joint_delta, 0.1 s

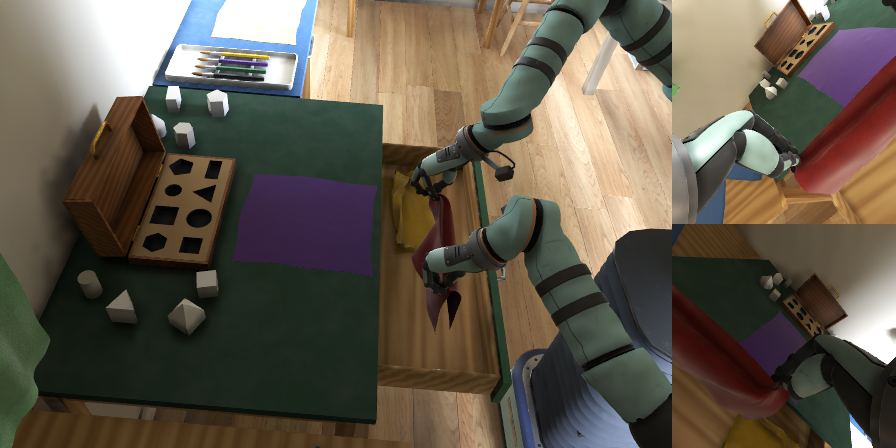R joints 132 48 -120 98 -111 56 -112, 594 -92 973, -3 0 -100, 100 -2 -3, 0, tips 7 41 99, 17 33 102, 4 50 104. L joints 87 50 -57 99 90 -103 95, 597 112 974, -4 0 -100, -100 2 4, 0, tips 14 -30 104, 18 -39 104, 4 -32 102. Torso joints 186. Base. Camera 778 637 1728, -1 -65 -76, -100 -4 5

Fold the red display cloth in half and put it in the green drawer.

R529531496594488526541500t510526482i497480485m500488495 L504537485596555460583500t505461475i495527480m501508494
